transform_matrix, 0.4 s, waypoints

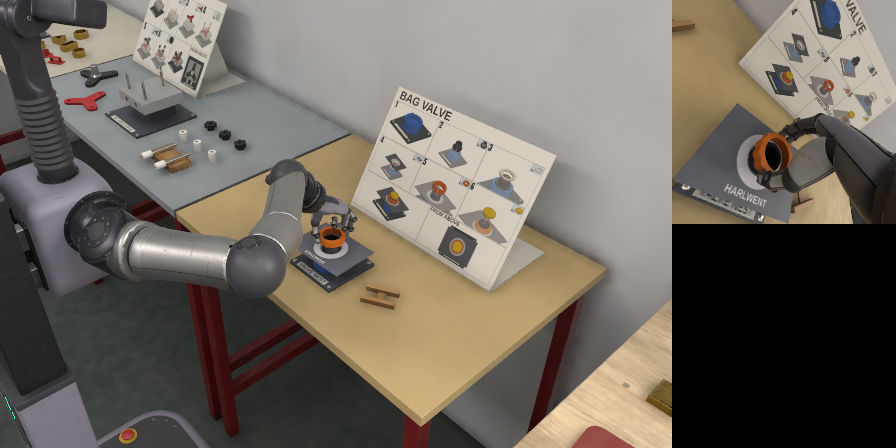R 484 -223 933, 0 0 -100, 98 -19 0, 50, tips 13 8 104, 20 71 106, 5 70 106, -8 36 47. Base. Camera -224 -1060 1766, 53 61 -59, 75 -66 -1
matrix: 0.189 0.982 -0.001 0.484 0.982 -0.189 -0.001 -0.223 -0.001 -0.001 -1.000 0.933; gripper: 0.050; thumb: 0.013 0.008 0.104; index: 0.020 0.071 0.106; middle: 0.005 0.070 0.106; ring: -0.008 0.036 0.047
base: 0.000 0.000 0.000

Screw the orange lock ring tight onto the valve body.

matrix: 0.189 0.982 -0.001 0.483 0.982 -0.189 -0.001 -0.224 -0.001 -0.001 -1.000 0.924; gripper: 0.035; thumb: 0.013 0.023 0.102; index: 0.019 0.064 0.105; middle: 0.005 0.062 0.104
